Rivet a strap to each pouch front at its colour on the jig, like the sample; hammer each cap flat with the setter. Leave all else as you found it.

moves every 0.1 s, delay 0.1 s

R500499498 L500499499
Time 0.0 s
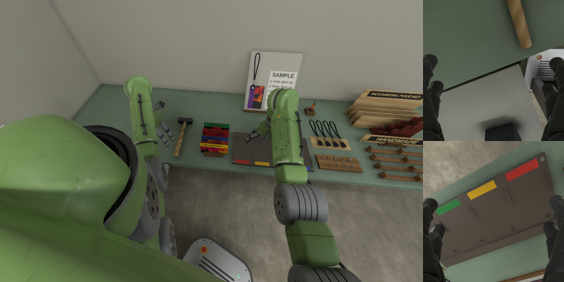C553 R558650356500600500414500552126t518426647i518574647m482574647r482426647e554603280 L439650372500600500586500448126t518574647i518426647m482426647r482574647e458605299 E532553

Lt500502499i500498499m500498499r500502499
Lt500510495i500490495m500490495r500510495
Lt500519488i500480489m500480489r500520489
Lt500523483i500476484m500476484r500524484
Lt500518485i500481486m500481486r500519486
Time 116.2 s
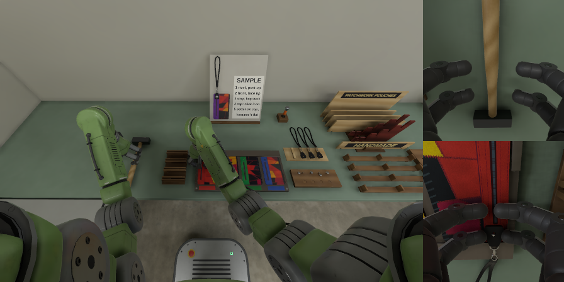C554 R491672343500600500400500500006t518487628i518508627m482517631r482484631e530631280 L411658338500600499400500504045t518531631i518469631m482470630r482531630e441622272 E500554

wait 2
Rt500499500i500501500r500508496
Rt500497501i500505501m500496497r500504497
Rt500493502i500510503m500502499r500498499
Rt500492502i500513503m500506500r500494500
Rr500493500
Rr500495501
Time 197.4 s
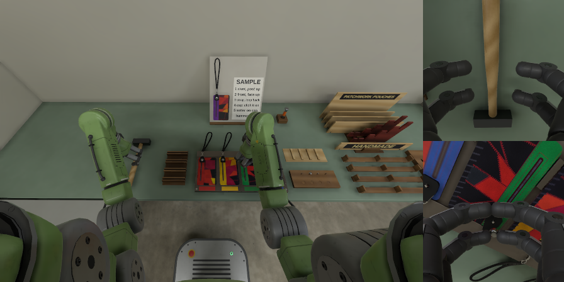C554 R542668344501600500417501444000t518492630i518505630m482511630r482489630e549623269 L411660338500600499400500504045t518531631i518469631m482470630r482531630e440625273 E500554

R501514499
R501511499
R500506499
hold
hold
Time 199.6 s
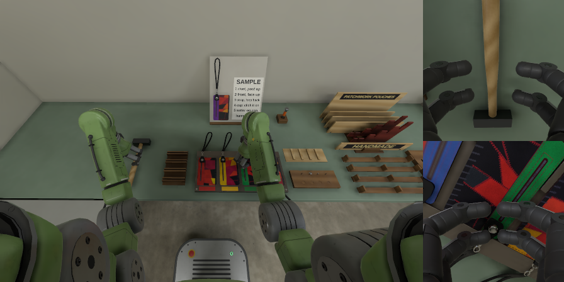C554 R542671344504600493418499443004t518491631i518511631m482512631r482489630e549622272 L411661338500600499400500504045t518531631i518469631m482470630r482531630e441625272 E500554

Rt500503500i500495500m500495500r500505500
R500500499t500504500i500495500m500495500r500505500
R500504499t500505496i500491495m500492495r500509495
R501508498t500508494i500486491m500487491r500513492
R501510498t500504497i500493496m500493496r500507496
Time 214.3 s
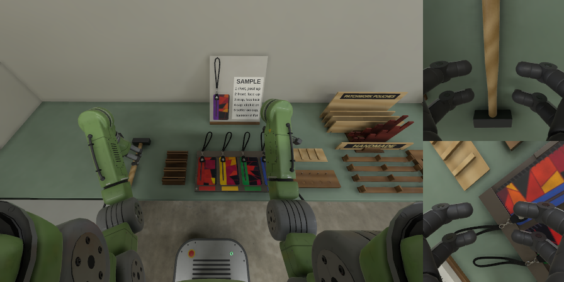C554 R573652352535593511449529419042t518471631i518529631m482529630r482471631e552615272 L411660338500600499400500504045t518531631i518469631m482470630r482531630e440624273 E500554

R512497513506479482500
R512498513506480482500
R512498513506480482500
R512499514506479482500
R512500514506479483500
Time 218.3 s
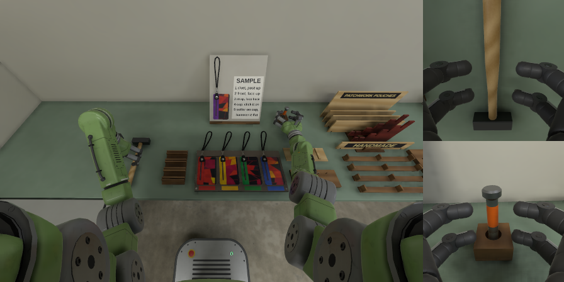C554 R601662415500508600600500500042t518471630i518529631m482529630r482471631e573618291 L411661338499600499400500502045t518531631i518469631m482470630r482531630e440625272 E500554

R499500507t500503500i500497500m500497500r500503500e501503506 L501523495501498499500e502506496
R500498503t500506500i500495500m500495500r500505500 L501521496
R500498500t500505500i500495500r500505500 L500519497
Ri500495500m500495500r500505500 L500516498
Rt500501500i500495500m500495500r500505500 L500513499
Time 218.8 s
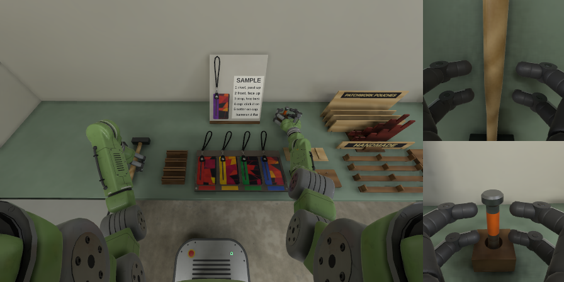C554 R601662418500508600600499500032t518477630i518524630m482524630r482476631e574619294 L412673336500600499400500500045t518531631i518469631m482470630r482531630e442629268 E500554

Rt500502500i500495500m500495500r500505500 L500507499
Rt500502500i500495500m500495500r500505500 L500502499
Rt500503500i500495500m500495500r500505500
Rt500504500i500495500m500495500r500505500 Lt500495500i500503500m500503500r500498500
Rt500504500i500495500m500495500r500505500 Lt500493500i500505500m500505500r500495500
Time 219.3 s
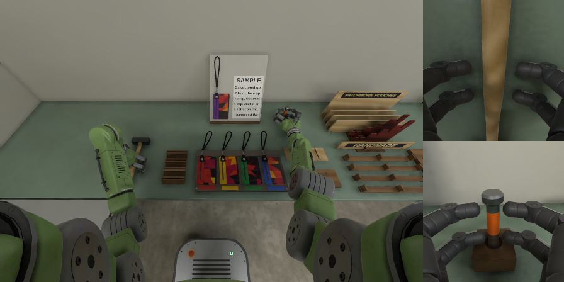C554 R601662418500508600600499500022t518480631i518517630m482517630r482483631e574619294 L412676336500600499400500500045t518531631i518469631m482470630r482531630e442630268 E500554

Rt500504500i500495500m500495500r500505500 Li500505500
Rt500504500i500495500m500495500r500505500 Li500505500m500505500r500495500
Rt500504500i500499500m500495500r500501500 Li500505500m500505500r500496500
Rt500504500i500501500m500501500r500500499 Lt500499500i500505500m500505500r500496500
Rt500501499i500496498m500497498r500504498 Lt500498500i500505500m500505500r500496500
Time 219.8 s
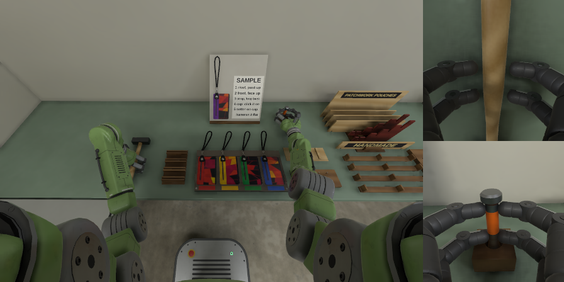C554 R601662418500508600600499500012t518485631i518513631m482512631r482486632e574619294 L412676336500600499400500500031t518524631i518477631m482477630r482524630e442630268 E500554

Rt500504496i500489494m500491494r500511494 Lt500497500i500505500m500505500r500496500
Rt500507495i500484491m500485491r500516491 Lt500497500i500505500m500505500r500496500
Rt500509495i500485491m500484491r500516491 Lt500497500i500505500m500505500r500496500
Lt500496500i500505500m500502500r500496500
Lt500497498i500506497m500505497r500495498
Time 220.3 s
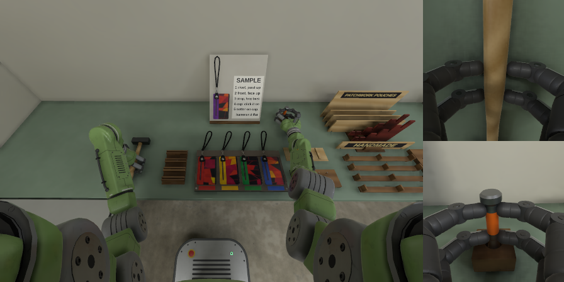C554 R601662418500508600600499500008t518487630i518510630m482511630r482488631e574619294 L412675336500600499400500500021t518520631i518483631m482483631r482519630e442630268 E500554

Rr500517490 Lt500489493i500518489m500518489r500482490
Lt500482487i500528478m500528479r500472479
Lt500480486i500530476m500530477r500469477
Lt500481488i500529478m500529479r500470479
hold
Lr500471480
hold
R500497499 L500498500
R500490499e498501496 L500493500
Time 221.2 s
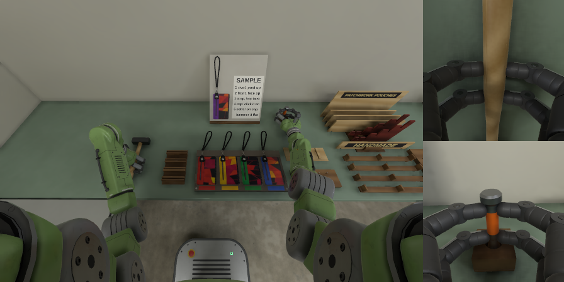C554 R601662418500508600600499500008t518487630i518510630m482511630r482488631e574619294 L412676336500600499400500500017t518517629i518485629m482485629r482517629e442630268 E500554

R500482499e496502492 L500486499
R499475498e498502496 L500480499e498495504
R500473498 L499478499
R500476498 L499480499m500530476r500471476
R500482498 L500484499
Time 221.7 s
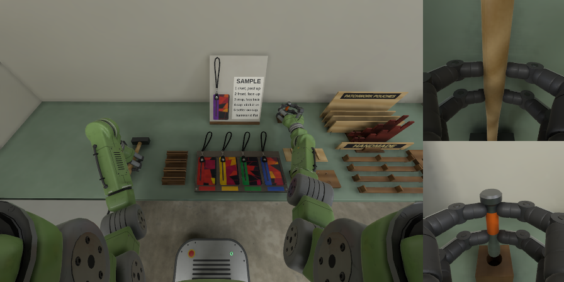C554 R601653417500508600600499500008t518487630i518510630m482511630r482488631e572619289 L412669336500600498400500500017t518517628i518485628m482485630r482517630e442629269 E500554

R500490499 L501489499
R500496499
hold
Ri500487493m500484490 Lt500482490i500529481
L499497499
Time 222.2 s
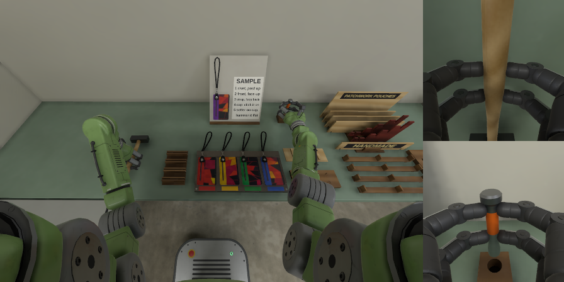C554 R601650417500508600600499500008t518487630i518510630m482511630r482488631e571617288 L412666336500600498400500500017t518517628i518485628m482485630r482517630e441627269 E500554

L499497499503500500500
R500498498
R500497498
hold
Lm500530475r500470475
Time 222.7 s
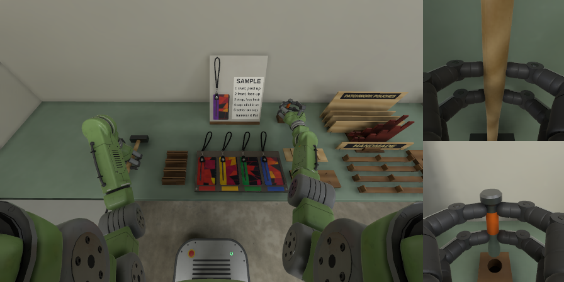C554 R601649417500508600600499500008t518487630i518510630m482511630r482488631e571617288 L412666336500600498400500500017t519517628i518485628m482485630r482517630e441627269 E500554

hold
hold
R493499491500497500500 L502494498508498501500
R485499482500494501500 L503489498514496501500
R479500475500491501500 L504485497520494502500
R475499471500490500500 L506482497524492502500
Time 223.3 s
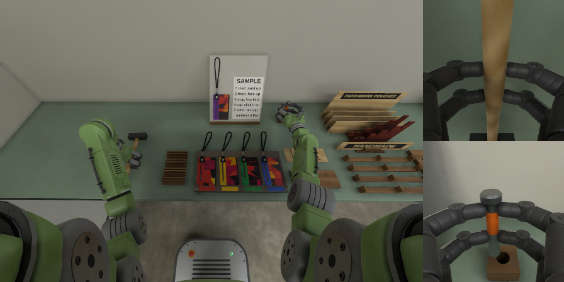C554 R597650412494508599600500506008t518487630i518511630m482511630r482488631e570618284 L413664336499599511400499496017t519517628i518485628m482485630r482517630e443630265 E500554

R473500470500489500500 L509479498527490503500
R472500471500488501500 L511477499529490504500t500483491i500529482m500530474r500470473
R473500471501488501500 L515476501529489505500
R473500471501489500500 L518475503529488506500
R472500470500489500500 L523474504528488508500
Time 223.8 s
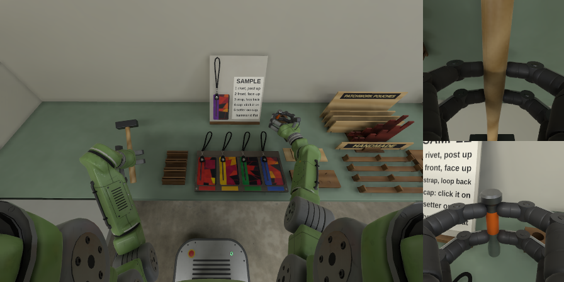C554 R582650397475508596597501526008t518487630i518511630m482511630r482488631e566619272 L418653338485583554403498476017t519517628i518485629m482485630r482517630e452640246 E500554

R472500470500488501500 L527473505528489509500
R473500471501488501500 L532472508526493511500
R474500473501489500500t500507496m500484489e493498486 L538471511523498513500
R478500478500491500500 L542472513518504514500
R484500484500493501500 L543474514514509515500
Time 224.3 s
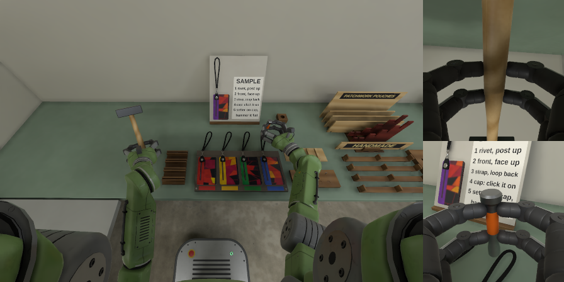C554 R567651382456509590590501544008t518487630i518510630m482511630r482488631e561620262 L435639344464548580408493462017t519518629i518485629m482485630r482517630e452641225 E500554

R492499492 L543477514511511515500
R498499497 L543477513510511515500
L543478513509510515500
L544478513509510516500
L544480513508510516500
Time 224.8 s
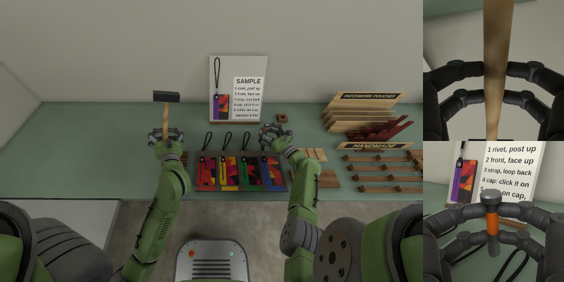C554 R564651379452508588588502548008t518487630i518510630m482511630r482488631e560619260 L459626353470522593407472477017t519518629i518485629m482485629r482517629e446642230 E500554

L544482514506509515500
L544484515504508515500
L545484515504508515500
L545485514504508515500
L545485514503507515500
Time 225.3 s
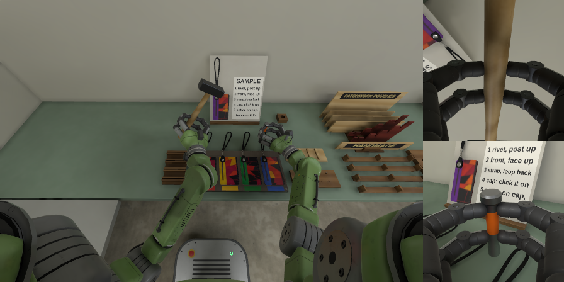C554 R564651379452508587588502548008t518487630i518510630m482511630r482488631e560619260 L484616362481505598417446487017t519518629i518485629m482485629r482517629e452644243 E500554

L545486515502506516500
L545487515501505516500
L545489515500504516500
L545490515499502517500
L542491514498501516500
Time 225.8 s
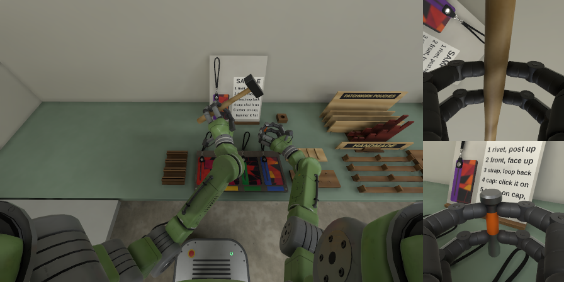C554 R563651379452508587588502548008t518487630i518510630m482511630r482488631e559619259 L510610370489498599438422492017t519518629i518485629m482484629r482516629e465642256 E500554

L537492512498501514500
L527494509499500510500
L517496505499500506500
L507497502
hold
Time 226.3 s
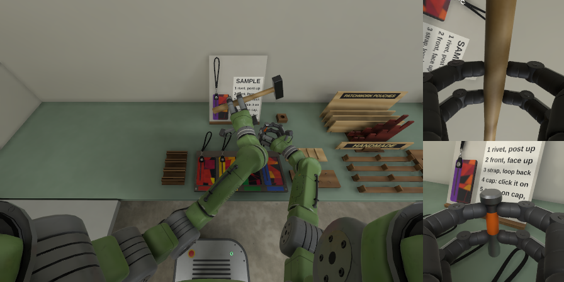C554 R563651379452508587588502548008t518487630i518510630m482511630r482488631e559619259 L526608376489498599458409494017t519518629i518485629m482484629r482516629e478636266 E500554

L498498499499501498500
hold
Ri500487493m500483488 L499498499499500497500
hold
hold
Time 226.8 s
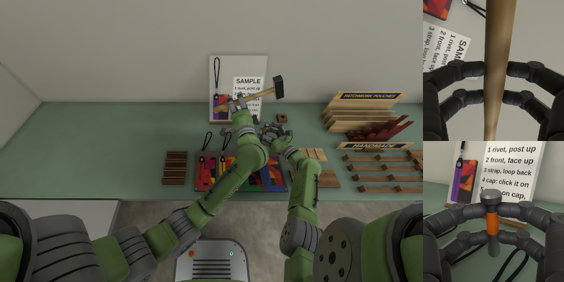C554 R563651379452508587588502548008t518487630i518510630m482511630r482487631e559619259 L526608376490500600458410496017t519518629i518485629m482484629r482516629e478636266 E500554

hold
hold
L497498498
R498498499
L498497498
hold
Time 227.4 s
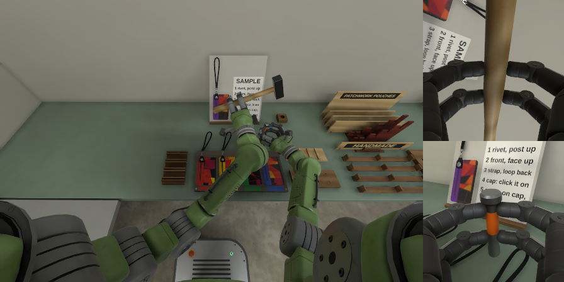C554 R563651379452508587588502548008t518487630i518510630m482511630r482487631e559619259 L526608376490500599457410496017t519518629i518485629m482484629r482516629e478636266 E500554

L499498498
hold
B496500500
B484500500
B468500500
B455500500
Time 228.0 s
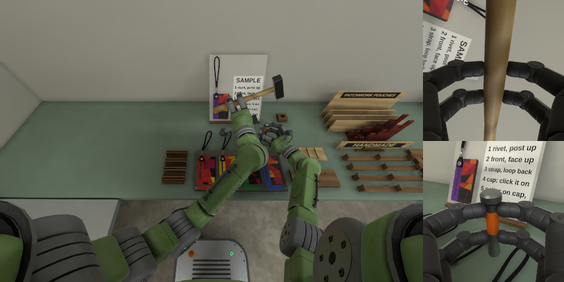C554 R563651378452509587588502548008t518487630i518510630m482511630r482487631e559619257 L526608375490501599457410496017t519518629i518485629m482484629r482516629e478636264 E500554

B449500500
B451500500
B460500500
B474500500
B490500500
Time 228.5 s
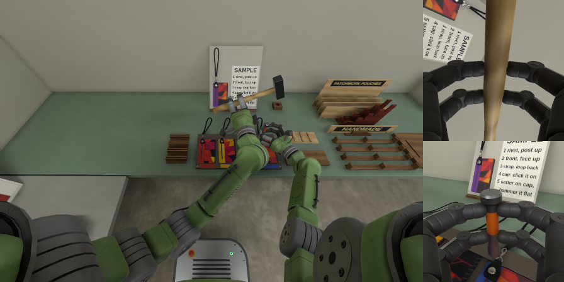C554 R563650380452507588588501548008t518487630i518510630m482511630r482487631e559620263 L526607377490499600457410495017t519518629i518485630m482484629r482516629e478636270 E500554

hold
Lt499482490m501530476r501471476
hold
hold
Lt501481490i501527482m501531476r501471476
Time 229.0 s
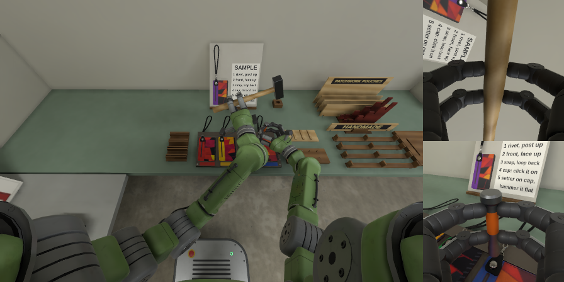C554 R563652378452509587588502548008t518487630i518510630m482511630r482487631e559619258 L525609376490501599457410496017t517519630i518486629m482484629r482516629e478636264 E500554

hold
hold
hold
hold
R498507500
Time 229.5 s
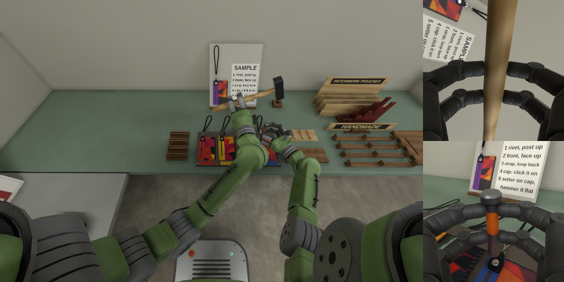C554 R563651379452508587588502548008t518487630i518510630m482511630r482487631e559619260 L526608376490500599457410496017t518518630i518486630m482484629r482516629e478636266 E500554

R498515501
R498516501501500500500
R498513500 Lt500481488i501528481r501471476
R499511499
R499509499
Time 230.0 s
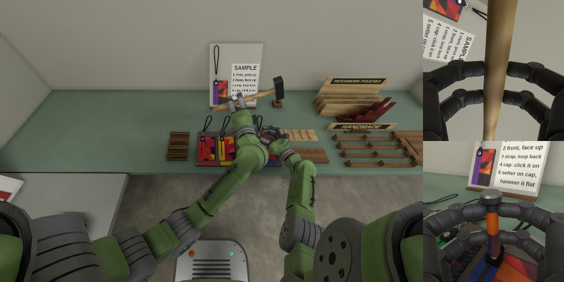C554 R563658380452507587588502548008t518487630i518510630m482511630r482487631e560622262 L526608376490500600457410496017t518518630i518486630m482484629r482516629e478636266 E500554

R498508498
hold
hold
hold
L500508505500500502500
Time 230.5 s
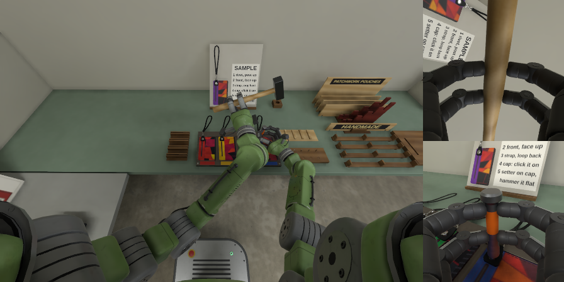C554 R563659381452507588588501548008t518487630i518510630m482511630r482487631e561623264 L526608377490500599457410496017t518518630i518486630m482484629r482516629e478636267 E500554

L500527510499499509500
L500581508497499526500
L500619502496500539500
L499537498499500511500
L500417499503500471500
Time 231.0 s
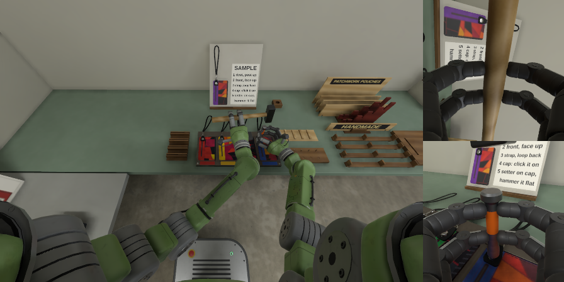C554 R563659381452507588588501548008t518487630i518511630m482511630r482487631e561623263 L526640380489500599494400499017t518518630i518485630m482484629r482516629e476639266 E500554

L500458498500501485500
L500571498497501523500i501528479m501531477r501473477
L499558499497500517500
R499504499 L500432500503500477500
L499441499502500480500
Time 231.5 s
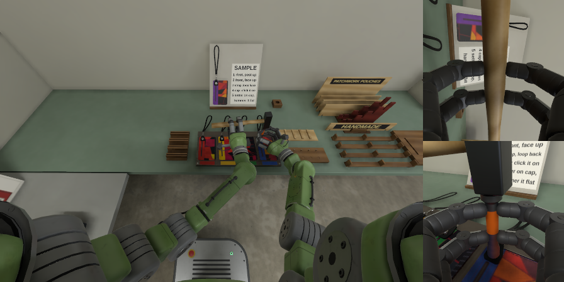C554 R563659381452507588588501548007t518487630i518510630m482511630r482487631e561623263 L526639380489500599492400499017t518518630i518486630m482483629r482516628e476639265 E500554

L499553498498500517500
L499573498496500522500m501528479r500469476
L499459499501500485500
L499429499502500476500r500472478
L499527498499500509500
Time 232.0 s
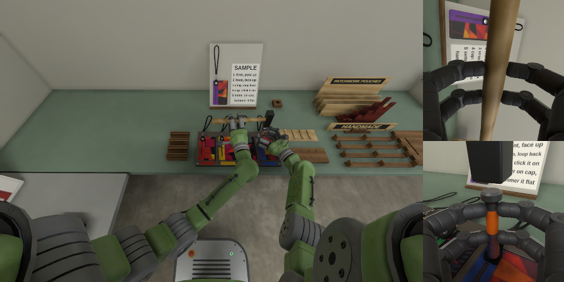C554 R563659380452507588588501548007t518487630i518510630m482510630r482487631e561623263 L526630379488500599482402498017t518518630i518485630m482482629r482515628e476638265 E500554

L499582498497500525500r500470476
L499488499501501494500
L500421500502501473500m500531477r500472477
L499503498499500501500
L498586498496500527500
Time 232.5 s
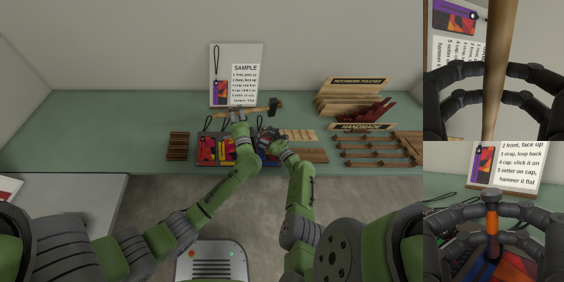C554 R563659380452507588588501548007t518487630i518510630m482511630r482487631e561623263 L526621379489499599474404496017t518518630i518485630m482484629r482516629e477637266 E500554

L499514499499500502500
L500416500503500471500
L499481498501500493500
L499587498497500528500
L499548499498500514500t500481488m500528479r500469476
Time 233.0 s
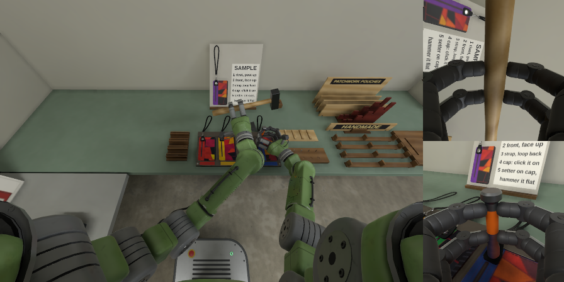C554 R563659381452507588588501548007t518487630i518510630m482511630r482487631e561623263 L526624380489499599477403497017t518518630i518485630m482486628r482518629e477637266 E500554

L499435500502501477500m500531478r500472478
L499405498502501467500
L499424497502500474500
Re500500501 L499462498501500486500e508497507
L499486500501500494500
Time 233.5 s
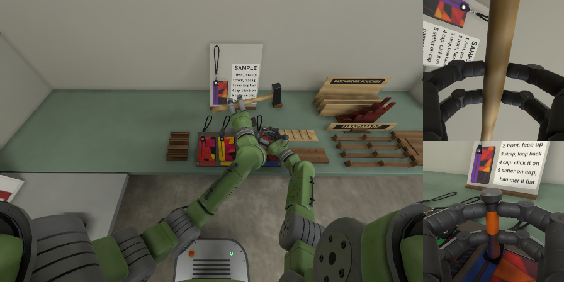C554 R563659381452507588588501548007t518487630i518510630m482511630r482487631e561623263 L526610379489501599461408496017t517518630i518486630m482483629r482516629e479635268 E500554

hold
L499497500
hold
L499504499500500500500
L499516499499500503500
